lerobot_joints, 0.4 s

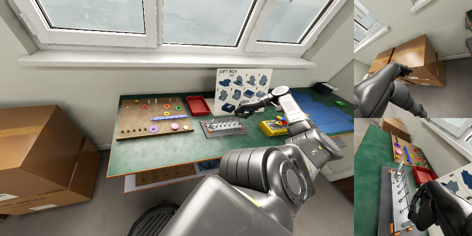R joints 129 121 -107 59 114 -90 -81, 161 -705 80, 4 13 -99, 91 40 9, 0, tips 17 39 106, 19 52 108, 7 45 62, -10 42 56, -22 41 51. L joints 111 66 -84 128 72 -83 63, 450 241 248, 0 0 -100, -100 0 0, 96, tips 15 12 123, 21 -106 124, 4 -106 125, -13 -107 122, -28 -104 102. Torso joints 196. Base. Head -46 41. Camera 121 -62 559, 42 -54 -73, -71 -70 10
{"right_j1.pos": 129.2, "right_j2.pos": 120.5, "right_j3.pos": -107.1, "right_j4.pos": 59.3, "right_j5.pos": 114.1, "right_j6.pos": -90.4, "right_j7.pos": -80.5, "right_grip.pos": 0, "right_thumb_x.pos": 17.5, "right_thumb_y.pos": 38.7, "right_thumb_z.pos": 105.7, "right_index_x.pos": 19.1, "right_index_y.pos": 52.1, "right_index_z.pos": 107.7, "right_middle_x.pos": 6.9, "right_middle_y.pos": 45.1, "right_middle_z.pos": 62.2, "right_ring_x.pos": -9.9, "right_ring_y.pos": 42.2, "right_ring_z.pos": 56.2, "right_little_x.pos": -21.7, "right_little_y.pos": 41.5, "right_little_z.pos": 51.3, "left_j1.pos": 110.5, "left_j2.pos": 66.1, "left_j3.pos": -83.6, "left_j4.pos": 128.2, "left_j5.pos": 72.2, "left_j6.pos": -83.5, "left_j7.pos": 62.6, "left_grip.pos": 100, "left_thumb_x.pos": 15.0, "left_thumb_y.pos": 12.0, "left_thumb_z.pos": 123.1, "left_index_x.pos": 21.1, "left_index_y.pos": -105.7, "left_index_z.pos": 124.2, "left_middle_x.pos": 4.0, "left_middle_y.pos": -106.2, "left_middle_z.pos": 125.3, "left_ring_x.pos": -12.6, "left_ring_y.pos": -106.9, "left_ring_z.pos": 121.5, "left_little_x.pos": -28.1, "left_little_y.pos": -104.4, "left_little_z.pos": 102.2, "t1.pos": 195.5, "forward.pos": 0.0, "left.pos": 0.0, "turn_left.pos": 0.0, "pan.pos": -45.7, "tilt.pos": 41.3}

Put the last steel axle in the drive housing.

{"right_j1.pos": 129.6, "right_j2.pos": 120.6, "right_j3.pos": -107.7, "right_j4.pos": 59.1, "right_j5.pos": 114.1, "right_j6.pos": -90.1, "right_j7.pos": -80.9, "right_grip.pos": 0, "right_thumb_x.pos": 19.9, "right_thumb_y.pos": 51.9, "right_thumb_z.pos": 97.7, "right_index_x.pos": 22.2, "right_index_y.pos": 39.1, "right_index_z.pos": 98.9, "right_middle_x.pos": 6.9, "right_middle_y.pos": 44.3, "right_middle_z.pos": 62.7, "right_ring_x.pos": -10.0, "right_ring_y.pos": 42.5, "right_ring_z.pos": 56.0, "right_little_x.pos": -21.0, "right_little_y.pos": 40.6, "right_little_z.pos": 51.9, "left_j1.pos": 110.5, "left_j2.pos": 66.1, "left_j3.pos": -83.6, "left_j4.pos": 128.2, "left_j5.pos": 72.2, "left_j6.pos": -83.5, "left_j7.pos": 62.6, "left_grip.pos": 100, "left_thumb_x.pos": 15.0, "left_thumb_y.pos": 12.0, "left_thumb_z.pos": 123.1, "left_index_x.pos": 21.1, "left_index_y.pos": -105.7, "left_index_z.pos": 124.2, "left_middle_x.pos": 4.0, "left_middle_y.pos": -106.2, "left_middle_z.pos": 125.3, "left_ring_x.pos": -12.6, "left_ring_y.pos": -106.9, "left_ring_z.pos": 121.5, "left_little_x.pos": -28.2, "left_little_y.pos": -104.4, "left_little_z.pos": 102.2, "t1.pos": 195.5, "forward.pos": 0.0, "left.pos": 0.0, "turn_left.pos": 0.0, "pan.pos": -45.7, "tilt.pos": 41.3}
